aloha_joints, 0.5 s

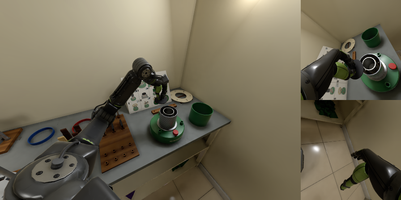R joints -25 13 -1 74 0 -19 0, 224 -325 511, -10 -20 -97, 99 7 -12, 96, tips 15 -12 123, 21 106 124, 4 106 125, -13 107 122, -28 104 102. L joints 58 42 -21 108 52 -102 23, 524 267 1124, 7 -1 -100, -98 16 -7, 8, tips 16 -34 124, 24 -57 125, 7 -57 126, -10 -43 56, -22 -42 51. Torso joints 450. Base. Head 34 35. Camera 95 50 1437, 68 46 -57, 56 -83 0
[1.005, 0.727, -0.366, 1.889, 0.900, -1.784, 0.397, 0.08, 0.016, -0.034, 0.124, 0.024, -0.057, 0.125, 0.007, -0.057, 0.126, -0.010, -0.043, 0.056, -0.022, -0.042, 0.051, -0.428, 0.224, -0.010, 1.298, 0.008, -0.334, 0.002, 1.00, 0.015, -0.012, 0.123, 0.021, 0.106, 0.124, 0.004, 0.106, 0.125, -0.013, 0.107, 0.122, -0.028, 0.104, 0.102, 0.450, 0.000, 0.000, 0.000, 0.593, 0.610]

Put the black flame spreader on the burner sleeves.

[1.011, 0.611, -0.469, 1.802, 0.887, -1.754, 0.354, 0.00, 0.016, -0.048, 0.119, 0.023, -0.052, 0.124, 0.006, -0.047, 0.121, -0.010, -0.043, 0.056, -0.021, -0.041, 0.051, -0.428, 0.224, -0.011, 1.298, 0.009, -0.334, 0.002, 1.00, 0.015, -0.012, 0.123, 0.021, 0.106, 0.124, 0.004, 0.106, 0.125, -0.013, 0.107, 0.122, -0.028, 0.104, 0.102, 0.450, 0.000, 0.000, 0.000, 0.593, 0.610]
